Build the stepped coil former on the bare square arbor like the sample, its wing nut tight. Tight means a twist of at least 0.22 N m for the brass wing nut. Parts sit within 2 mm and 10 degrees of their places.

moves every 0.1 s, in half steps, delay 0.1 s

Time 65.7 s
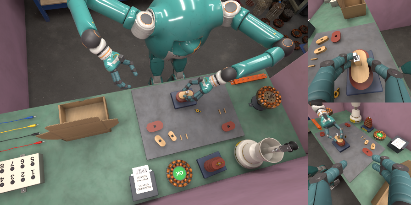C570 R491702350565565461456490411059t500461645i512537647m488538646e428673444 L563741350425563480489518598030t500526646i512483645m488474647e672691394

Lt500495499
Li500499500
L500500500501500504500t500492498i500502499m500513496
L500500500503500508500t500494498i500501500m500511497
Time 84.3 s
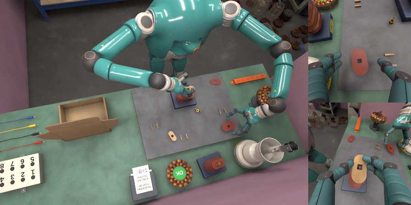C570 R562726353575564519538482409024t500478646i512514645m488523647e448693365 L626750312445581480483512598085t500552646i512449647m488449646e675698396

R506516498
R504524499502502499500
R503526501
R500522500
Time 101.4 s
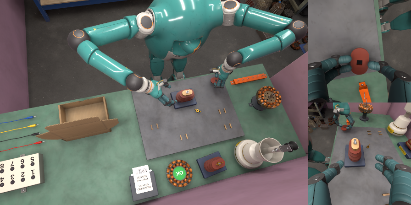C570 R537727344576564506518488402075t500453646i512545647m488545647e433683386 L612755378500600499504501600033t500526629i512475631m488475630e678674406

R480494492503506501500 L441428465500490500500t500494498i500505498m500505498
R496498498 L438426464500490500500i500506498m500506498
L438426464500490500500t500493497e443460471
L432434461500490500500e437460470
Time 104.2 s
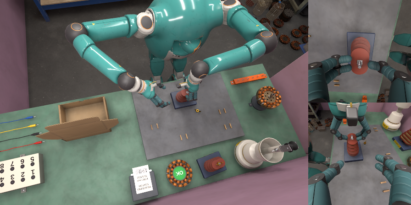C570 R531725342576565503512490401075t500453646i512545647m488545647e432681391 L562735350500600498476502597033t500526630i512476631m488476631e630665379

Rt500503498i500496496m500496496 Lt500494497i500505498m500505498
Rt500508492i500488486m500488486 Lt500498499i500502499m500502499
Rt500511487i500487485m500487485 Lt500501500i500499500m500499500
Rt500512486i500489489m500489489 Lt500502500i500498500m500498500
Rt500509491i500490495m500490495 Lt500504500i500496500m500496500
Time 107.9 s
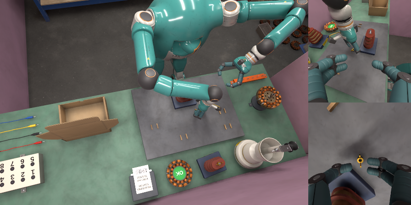C570 R582756335499600501462501407030t500476630i512523631m488523630e509689345 L606719361437564457451511587053t500536634i512465635m488465635e693677441

R502514499
R503528498500498500500
R502534499
R502530499e502508499
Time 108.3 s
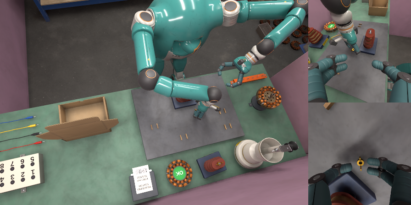C570 R582760335499600501463501407030t500476630i512523631m488523630e509691345 L606719361437564457451511587053t500536634i512465635m488465635e693677441

R500518500 L500500500
hold
R500500500
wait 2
R500502500
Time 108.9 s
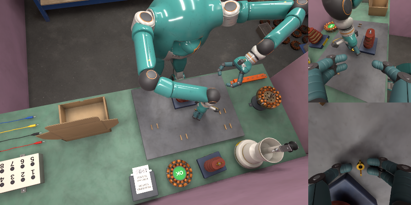C570 R582763335499600501463501407030t500476630i512523630m488523630e510692345 L606719361437564457451511587053t500536634i512465635m488465635e693677441

R500504500
hold
R500504500500498500500
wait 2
Rt500504500i500496500m500496500
Rt500505500i500495500
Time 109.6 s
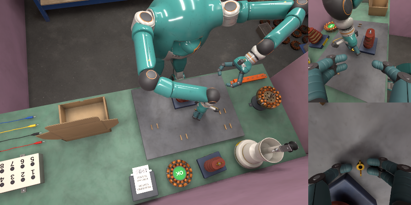C570 R582763335500600501464501407030t500476629i512523630m488523630e510692345 L606719361437564457451511587053t500536634i512465635m488465635e693677441

Rm500495500
Rt500503500i500495500m500496500
R500502500t500503500i500496500m500496500
Ri500496500m500496500
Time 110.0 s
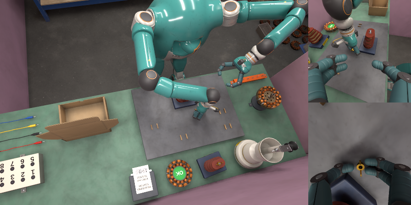C570 R583763335500600501464501407021t500480629i512518630m488518630e510692345 L606719361437564457451511587053t500536634i512465635m488465635e693677441

Rt500503500i500496500m500496500
Rt500504500i500496500m500496500
Ri500496500m500496500
Rt500504500i500496500m500496500
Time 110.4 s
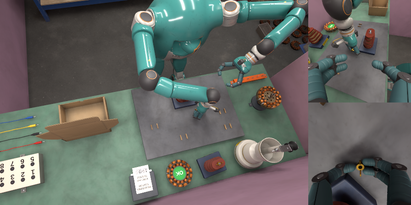C570 R583763335500600501464501407013t500483629i512513630m488513630e510692345 L606719361437564457452511587053t500536634i512465635m488465635e693677441

Rt500504500i500496500m500496500
Rt500499500i500496500m500501500
Rt500500499i500501500m500499500
Rt500502498i500500499m500498499
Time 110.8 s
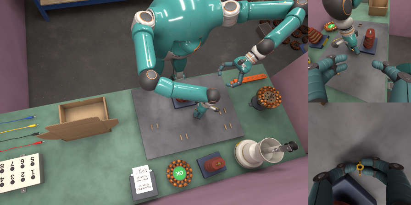C570 R583763335499600501464501407009t500484629i512510630m488512630e510692345 L606719361437564457451511587053t500536634i512465635m488465635e693677441

Rt500504498i500499499m500497499
R500496500t500503499
R500488500
R498474501
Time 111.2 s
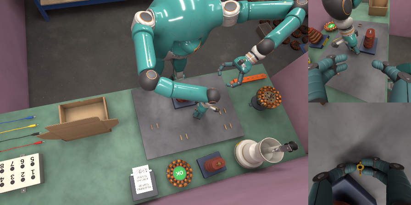C570 R582763335499600501464501407009t500485629i512510630m488512630e510692345 L606719361437564457451511587053t500536634i512465635m488465635e693677441

R496460505500502500500m500497499
R486442512500504500500t500503499
R477428520500506500500
R469418522500506500500
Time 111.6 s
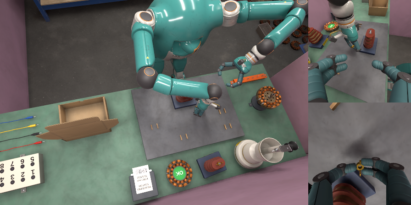C570 R580753336500600501462501408008t500486629i512510630m488512631e508687345 L606719361437564457452511587053t500536634i512465635m488465635e693677441

R467416526500508500500
R464418529500510500500
R457426533500510500500
R447448539500512500500e444462517
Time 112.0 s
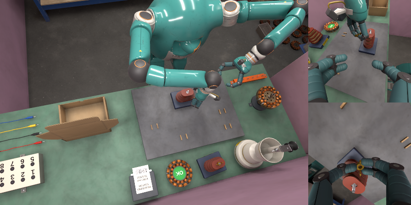C570 R573735342500600500456500410008t500486629i512510630m488512631e499677347 L606719361437564457452511587053t500536634i512465635m488465635e693677441

R443474544500512500500
R451492539500512500500
R467498526500508500500m500496498
R483500514501504502500
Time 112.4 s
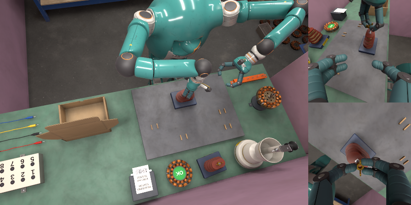C570 R562730351500600499448499414008t500486629i512510630m488512631e488672351 L606719361437564457452511587053t500536634i512465635m488465635e693677441

hold
hold
hold
R506506498498496501500
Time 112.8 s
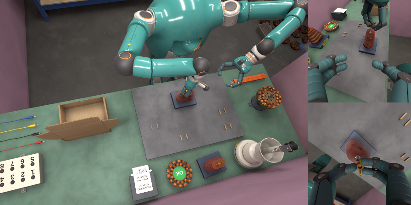C570 R560730352500600500448499415008t500486629i512510630m488512631e486671351 L606719361437564457451511587053t500536634i512465635m488465635e693677441

R511510498495494503500
R512512500493494504500
R512512500495494503500
R506512501
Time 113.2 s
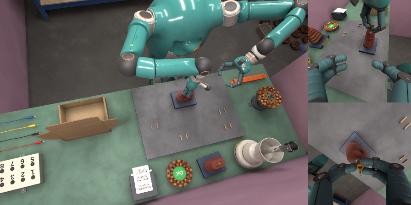C570 R562732351498600496451495413008t500486629i512510630m488512631e488672350 L606719361437564457451511587053t500536634i512465635m488465635e693677441

R502512499
hold
hold
hold
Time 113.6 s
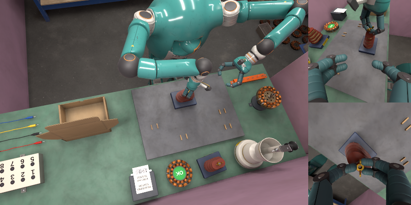C570 R563733351497600496452495412008t500486629i512510630m488511630e490672350 L606719361437564457452511587053t500536634i512465635m488465635e693677441

hold
R500506500
R500510500
R499512498
R501512497500506500500
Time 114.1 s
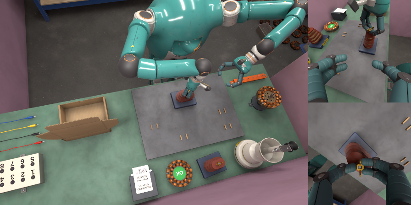C570 R563734352497600496452495412008t500486629i512510630m488511630e489673350 L606719361437564457452511587053t500536634i512465635m488465635e693677441

R501508497500544500500
R501504497500584500500e510482505
R501502497500602500500
R501502497500606500500t500502500i500499500
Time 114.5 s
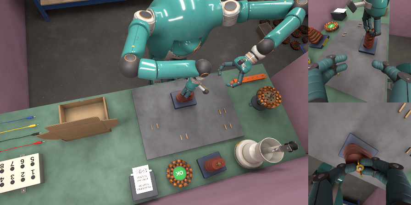C570 R563736351496600497428495431007t500486629i512509629m488511630e490672350 L606719361437564457451511587053t500536634i512465635m488465635e693677441

R499502498502606499500
R500500500502606499500e503486505
R500500500502606499500
R500502500500598500500
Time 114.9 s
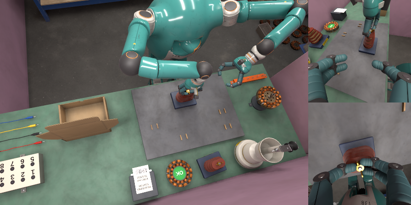C570 R562736351495600500400495503007t500486629i512509630m488511630e491669351 L606719361437564457451511587053t500536634i512465635m488465635e693677441

R500502500500562500500
Rt500501500m500496498
R502500499500504500500
hold
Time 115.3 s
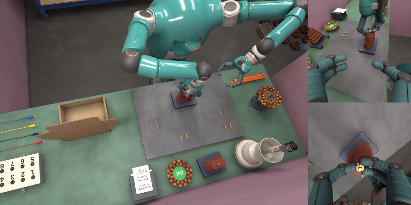C570 R562736351496600503412495548007t500486629i512509630m488512630e491667352 L606719361437564457452511587053t500536634i512465635m488465635e693677441

hold
R500498500m500497498
R500492500m500499500
R502482499t500499500i500501500m500501500e502484506
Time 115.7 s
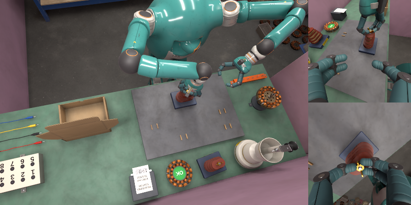C570 R562736351496600503412495548008t500486629i512509630m488512630e490667352 L606719361437564457451511587053t500536634i512465635m488465635e693677441

R498472501t500498500i500502500m500502500
R484466505499500498500t500496500i500504500m500503499
R472470509498500497500t500494499i500509500m500506499
R476480506497500495500t500487500i500516501m500514500
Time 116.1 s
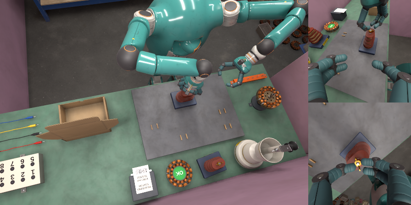C570 R560730352496600502412496548013t500483630i512511630m488514630e489664353 L606719361437564457451511587053t500536634i512465635m488465635e693677441

R488492503497500495500t500482504i500523506m500520505
R494498502t500481512i500526517m500525517
R494500502499500498500t500481515i500521515m500520515
R494498502i500511508
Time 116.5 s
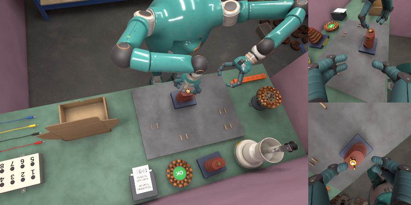C570 R557728353499600500412499548059t500463638i512539642m488539642e483663355 L606719361437564457451511587053t500536634i512465635m488465635e693677441

R494498502i500504502m500504502
R494498502
R494498502
R494498502t500500499
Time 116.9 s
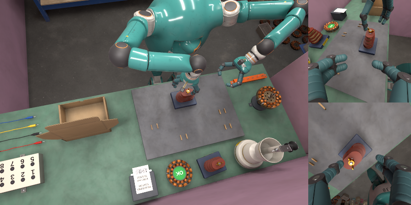C570 R556727353500600500412500548076t500453646i512546647m488546647e482663356 L606719361437564457451511587053t500536634i512465635m488465635e693677441

R494498502
R494498502
R494498502
hold
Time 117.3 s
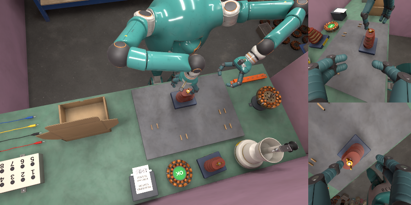C570 R555727353500600500412500548076t500453645i512546647m488546647e480663356 L606719361437564457451511587053t500536634i512465635m488465635e693677441

hold
hold
R502510499
R503518501
R503522501
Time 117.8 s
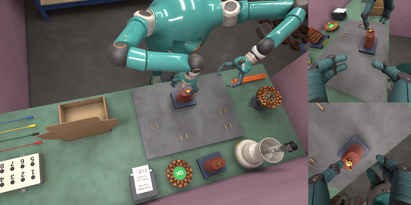C570 R555728353500600500412500548076t500453645i512546647m488546647e480663356 L606719361437564457451511587053t500536634i512465635m488465635e693677441

R499518498
R488512496
R476504492
R472500497
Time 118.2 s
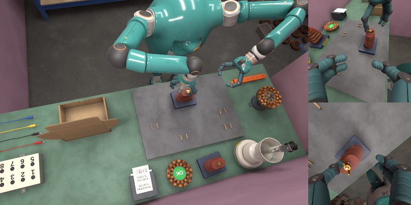C570 R553731353500600500412500548076t500453645i512546647m488546647e479665356 L606719361437564457452511587053t500536634i512465635m488465635e693677441

R472500504
R474500515
R479500523t500503501
R490500528
